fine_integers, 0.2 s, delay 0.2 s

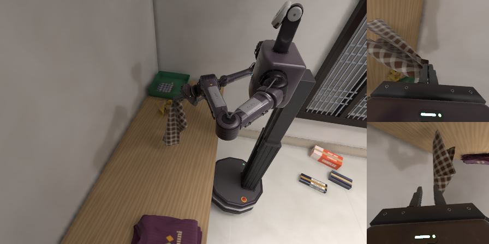R 470 -100 286, 65 74 -17, -76 62 -20, 29. L 553 134 455, 82 -8 -57, 58 15 80, 2. Base. Camera 332 998 1145, 14 -70 -70, -98 -22 2
47026,-10020,28553,-8930,15204,4715,2877,55311,13418,45507,15138,16932,7068,197,0,0,0

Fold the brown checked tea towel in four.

44113,-6068,25237,-6963,16552,4958,2877,55906,13454,47171,16045,16672,8205,0,15,-18,1
